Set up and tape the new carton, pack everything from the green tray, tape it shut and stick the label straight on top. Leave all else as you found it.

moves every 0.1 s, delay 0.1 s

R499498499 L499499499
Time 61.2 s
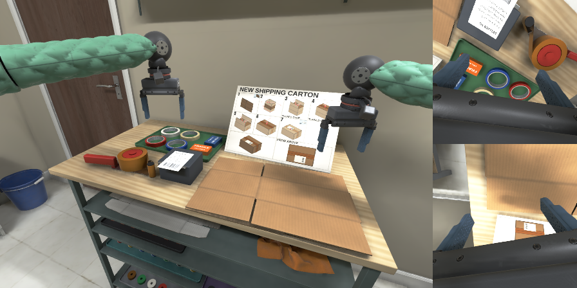C526 R593571382500600500400500502110e677534290 L455556415500600500400500502110e360517333

R499499499
hold
Re498497505 Le503500505
Re498494505 L499499499e503498505
Re498493505 Le502496505
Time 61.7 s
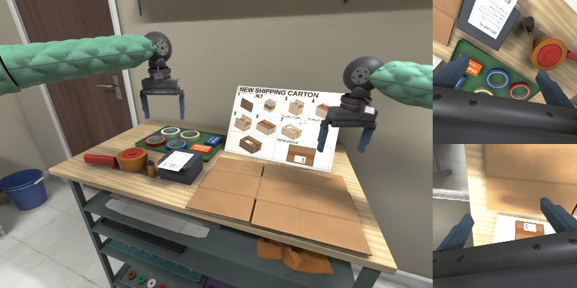C526 R593571382500600500400500502110e677535290 L455556415500600500400500502110e360517333

Re499493505 Le502497505
Re499491505 L499499499e502494506
R499499499e499490505 Le502493506
Re499488505 Le502492505
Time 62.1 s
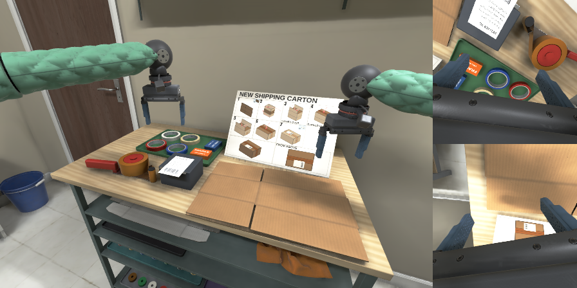C526 R593577382500600500400500502110e678537290 L455562415500600500400500502110e359520333

Re499488505 Le502492505
Re499488505 Le502492506
Re499487505 Le502492506
Re498487506 Le502491506
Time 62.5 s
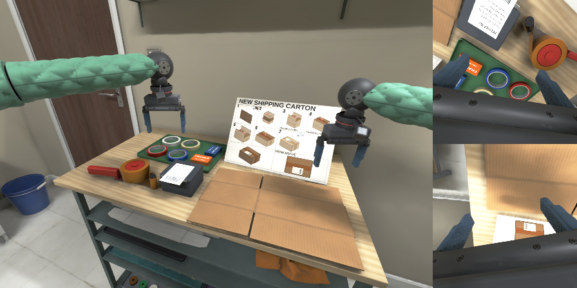C526 R593585382500600500400500502110e678539289 L455570415500600500400500502110e358523334

Re498487506 Le502491506
Re498486506 Le503491506
Re498487506 Le503492506
Re498488506 Le503492506
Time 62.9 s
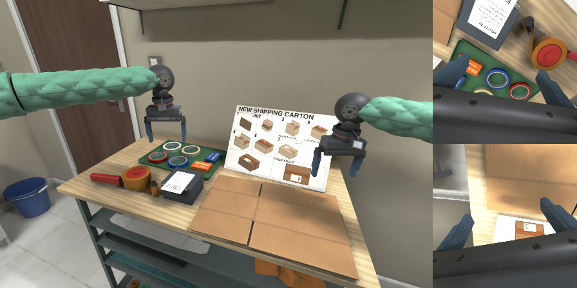C526 R593594382500600500400500502110e679542289 L455579415500600500400500502110e357526334

Re498488506 Le503492506
Re498487507 Le503491506
Re497485507 Le503490506
Re497485507 Le504490506
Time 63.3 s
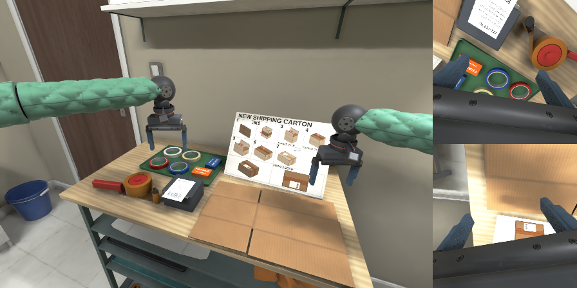C526 R593602382500600500400500502110e679545289 L455588415500600500400500502110e357530335

Re497490507 Le504494506
R499498498 L499498499
Re497496506 Le504499505
R499497499
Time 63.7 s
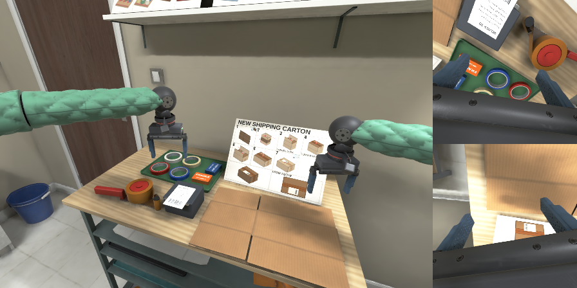C526 R593610382500600500400500502110e679547290 L455595415500600500400500502110e356533335

hold
hold
hold
hold
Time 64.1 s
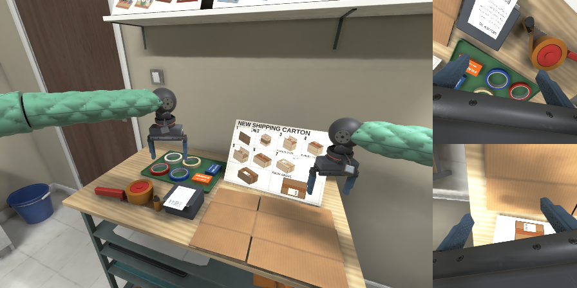C526 R592610382500600500400500502110e679547290 L455596415500600500400500502110e356533335

hold
B498504495
B495513483
B490525468
B486537454
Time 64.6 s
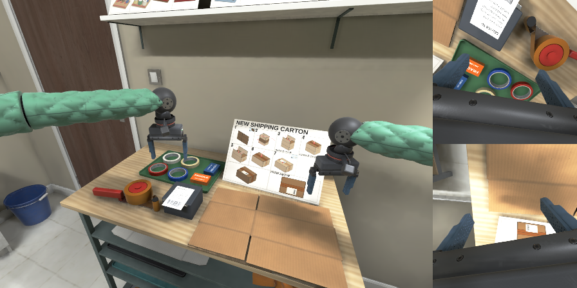C526 R592611381500600500400500502110e678547289 L455596414500600500400500502110e355533334

B483547442
B481555433
B480559428
B480559426
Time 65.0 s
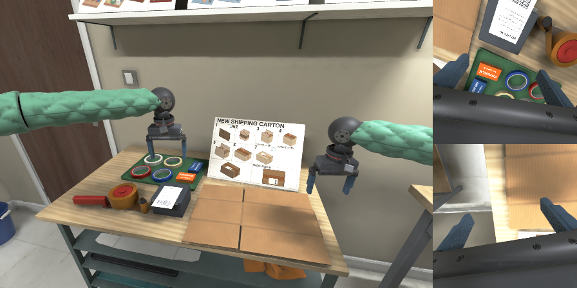C526 R592610381500600500400500502110e679547290 L454595414500600500400500502110e355533335

B480557428
B481554432
B483545443
B486536455
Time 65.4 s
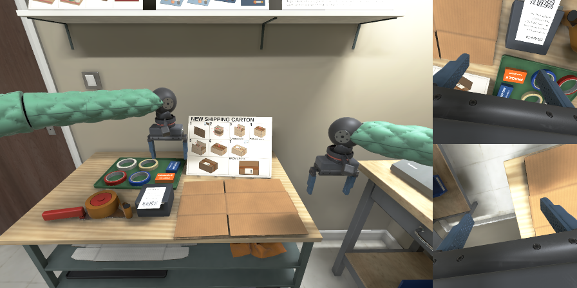C526 R593610382500600500400500502110e680547290 L455596415500600500400500502110e357534336

B490525469
B496512484
hold
hold
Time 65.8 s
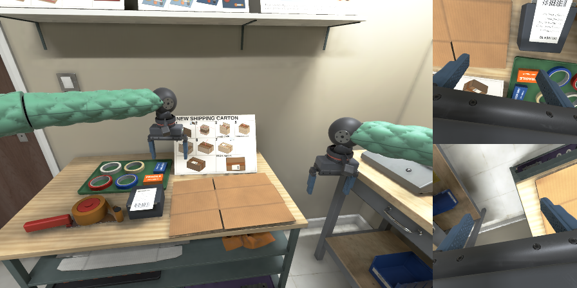C526 R593610382500600500400500502110e681547291 L456596416500600500400500502110e358534337

hold
hold
hold
hold
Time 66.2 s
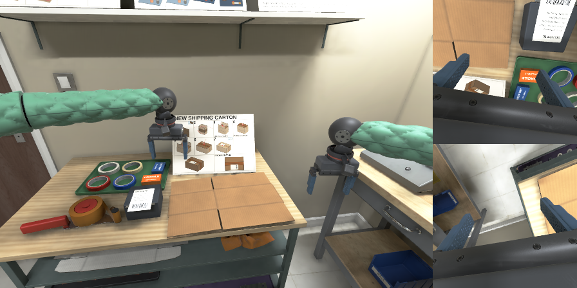C526 R592611382500600500400500502110e679547289 L455596415500600500400500502110e356533335

hold
hold
hold
hold
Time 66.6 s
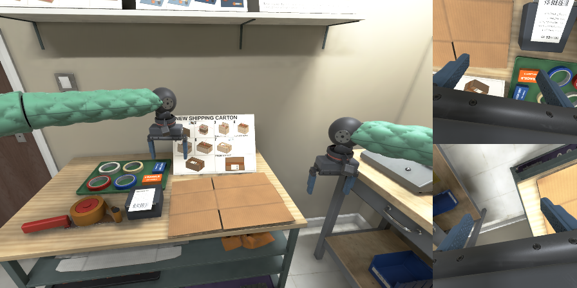C526 R593610382500600500400500502110e679547290 L455596415500600500400500502110e356533335

R485503509500486500460 L503508496500511500460
R472508519500471500500 L508517494500523500500
R465511524500465500500 L510523494500528500500
R466511525501465500500e474501541 L511523494500529499500e510514510
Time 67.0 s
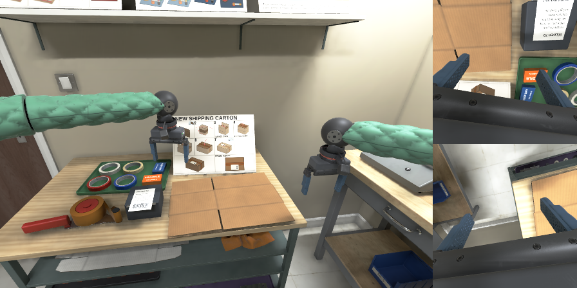C526 R587612386500600500402500482109e676548297 L457599414500600500402500518109e357536337

R466510524501465500500e472500540 L511521492500529499500e509512509
R467509522501466500500e471503539 L511519492500528500500e509513509
R467510522500465500500e470506538 L511520492501528500500e511515511
R467510523500465500500e469507537 L511521493501527500500e510515510
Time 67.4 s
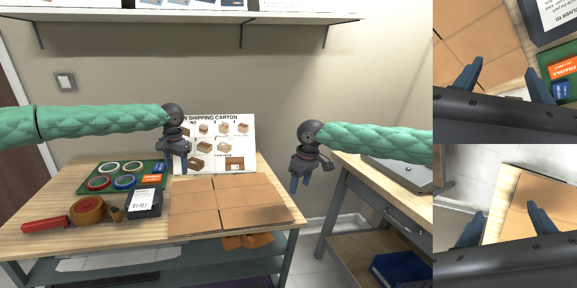C526 R573617396500600500423500436070e666547311 L462609411500600499418500557070e359540338

R466511524501465500500e467507537 L510522493500528500500e509516509
R466511524501465500500e467508535 L510522494500528500500e510516509
R467510524501465500500e466509534 L511521493500528500500e510517509
R467511523500465500500e465511533 L511522492500528500500e511515509
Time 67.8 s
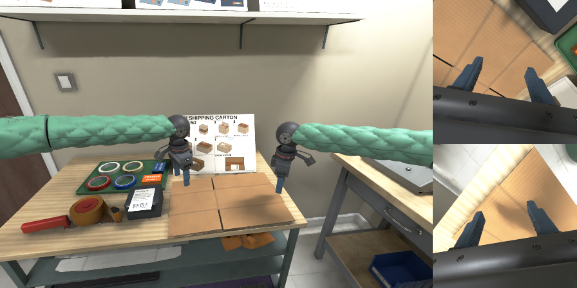C526 R560623407500600500464500407070e654549324 L467618409500600500447500585070e361545341

R472514520500469500500e468512528 L509522494500525499500
R475519516501473500500e470515525 L508527494500522499500
R485527510501484500500e479517517 L505532496500513500500
R494532503 L502534498
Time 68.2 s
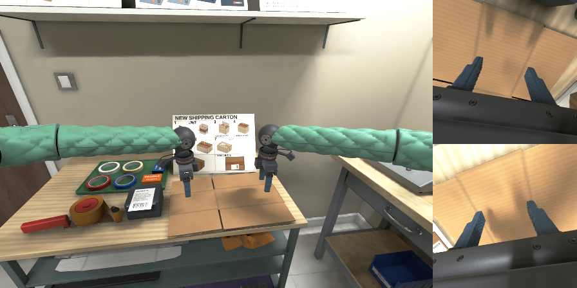C526 R548629416500600499510499400070e643552334 L471629406500600500481500598070e364550343

R499522500 L501522499
R500508499 L500508499
hold
hold
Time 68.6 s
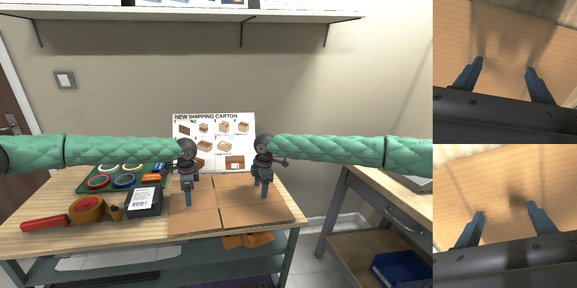C526 R546638417500600500514500401070e641556336 L472638406500600500485500599070e365554343

L500498499
hold
L500498499
R499497499
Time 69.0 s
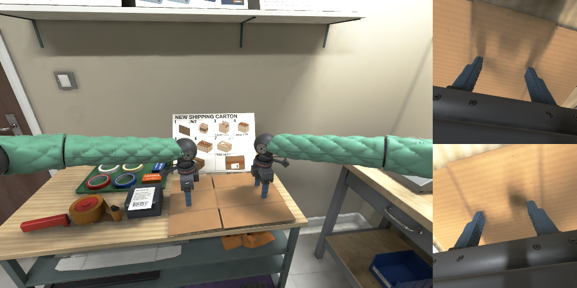C526 R546638417500600500514500401070e641556336 L472638406500600500485500599070e365555344

R499497498 L500497498
hold
L500498499
hold
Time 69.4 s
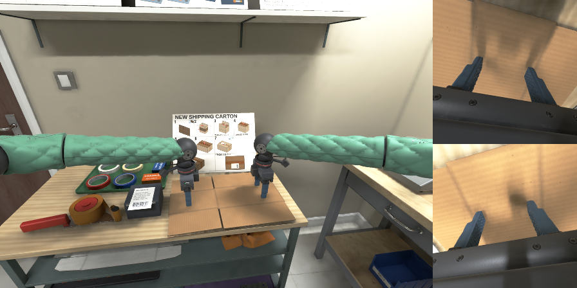C526 R546637417500600500514500401070e641556336 L472637406500600500485500599070e364554344

R501501499 L500502500500501500500
R501505498 L500507500
R501508498 L500510500501501500500
R501508498 L500509500
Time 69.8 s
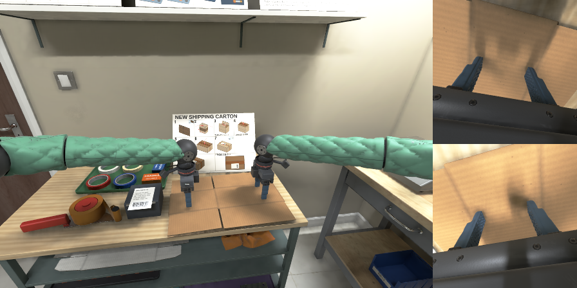C526 R546639416500600500514500401070e641556336 L472640406500600500486500599070e365555344

R500504499 L500505499
L500503499
R500504499
hold
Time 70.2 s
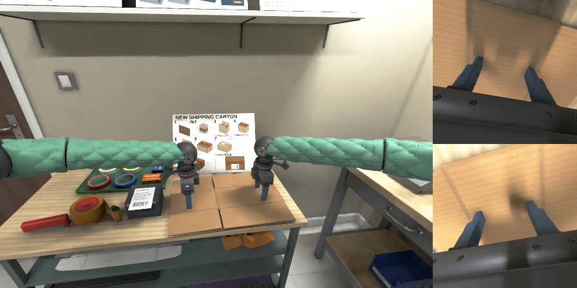C526 R546640417500600500514500401070e641558337 L472641407501600500487500599070e365557345

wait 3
R500503499 L500503499
hold
R503503499 L503503500
R509503500 L509503500
R514503500 L514503501
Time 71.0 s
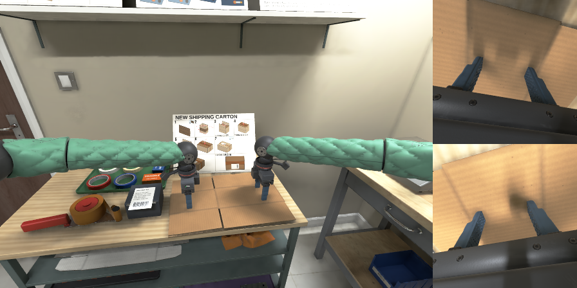C526 R547640417500600500514500401070e641558337 L473641407500600500487500599070e366557345

R517503501 L516503501
R514503500 L514503501
hold
hold
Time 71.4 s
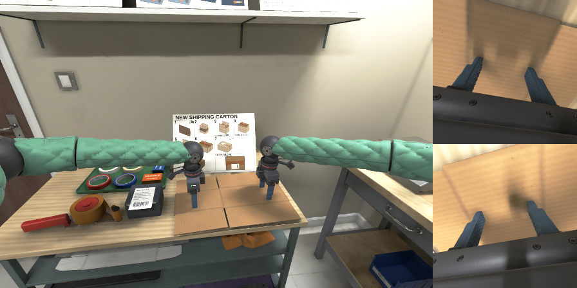C526 R552640418500600500514500401070e644558334 L478641408500600500487500599070e369557347

R500503499
hold
R502499499 L500499499
R504492499 L498492499
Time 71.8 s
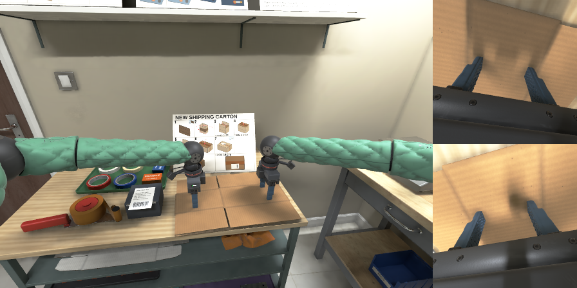C526 R552640418500600500514500401070e644558334 L478641408500600500487500599070e370557348

R512490500 L489488497
R523492501 L477490495
R532498502e510502491 L467496493e481500488
R535501503501501500500e510503491 L464500493e479500486
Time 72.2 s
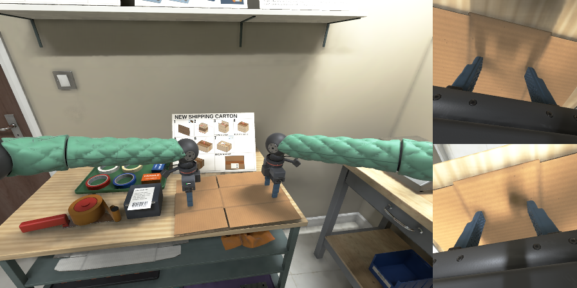C526 R559638418500600500514500401070e647557331 L471638406500600500487500599070e365556344

R534502504e509503492 L465501494
R536503504 L464503494
R527502504 L472502496
R513500501 L486500497
